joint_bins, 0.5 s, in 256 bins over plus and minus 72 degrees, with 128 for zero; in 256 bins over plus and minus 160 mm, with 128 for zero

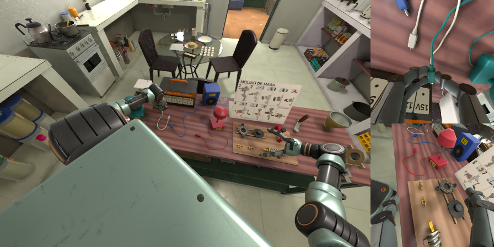R joints 43 2 41 52 -87 -28, 625 -79 146, 0 77 -64, 92 25 30, 126, tips 0 -75 146, 12 74 147, -12 74 147. L joints -9 53 89 36 -69 -35, 418 588 79, 18 27 -95, -78 62 3, 9, tips 0 12 145, 12 -15 146, -12 -14 147. Torso joints 803. Base. Camera 106 50 772, 40 38 -83, 68 -73 0

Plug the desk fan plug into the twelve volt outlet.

128 128 128 128 128 128 255 128 128 128 128 128 128 128 128 128 156 116 99 134 124 72 0 128 128 128 128 128 128 128 128 128 128 128 128 128
